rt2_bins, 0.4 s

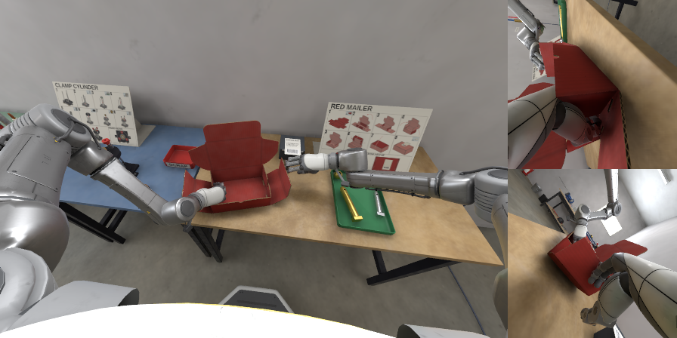R 627 -112 80, 31 50 -81, -22 87 45, 49, tips 13 18 134, 25 83 135, 7 84 135, -11 84 131. L 531 219 24, 72 31 -61, -33 94 8, 0, tips 17 -41 134, 26 -54 134, 6 -54 134, -11 -53 131. Base. Head 6 50. Camera 131 7 671, 64 7 -77, 11 -99 0

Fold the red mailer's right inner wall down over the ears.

0 119 163 137 162 137 129 134 128 128 128 128 128 128 128 128 128 128 128 128 128 128 128 128 128 128 255 128 128 128 128 128 128 128 128 128 128 128 128 128 128 128 128 128
